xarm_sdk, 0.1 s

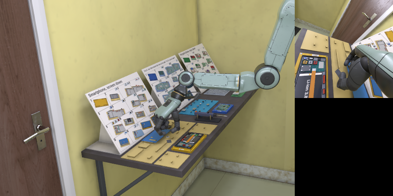R 570 257 39, 0 2 -100, 52 85 2, 14, tips 22 33 129, 23 80 131, 8 52 89, -13 49 79. Base. Camera -142 1501 649, 52 -80 -29, -85 -52 -9
arm.set_servo_cartesian([569.5, 256.9, 38.9, 179.0, -0.4, 148.4])
arm.set_gripper_position(103)
arm.move_thumb(22.2, 32.9, 129.0)
arm.move_index(23.0, 79.5, 130.6)
arm.move_middle(7.9, 52.4, 89.5)
arm.move_ring(-13.4, 48.5, 79.4)
base.move(0.0, 0.0, 0.0)

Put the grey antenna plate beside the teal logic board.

arm.set_servo_cartesian([569.6, 257.0, 35.8, 179.0, -0.5, 139.4])
arm.set_gripper_position(118)
arm.move_thumb(22.1, 30.4, 128.0)
arm.move_index(22.9, 77.2, 130.5)
arm.move_middle(7.9, 52.5, 89.3)
arm.move_ring(-13.4, 48.5, 78.5)
base.move(-0.2, 0.0, 0.0)
